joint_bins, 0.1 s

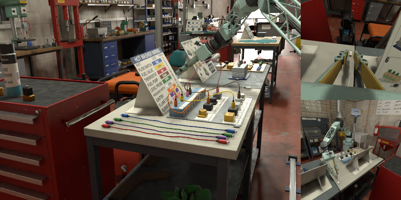R joints 56 58 66 67 44 -101, 842 -826 948, 78 -1 -63, -2 -100 -1, 26. Torso joints 46. Base. Camera 231 980 1315, 40 -87 -28, -91 -41 -3

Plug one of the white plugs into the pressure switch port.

127 130 126 128 127 128 37 128 128 128 128
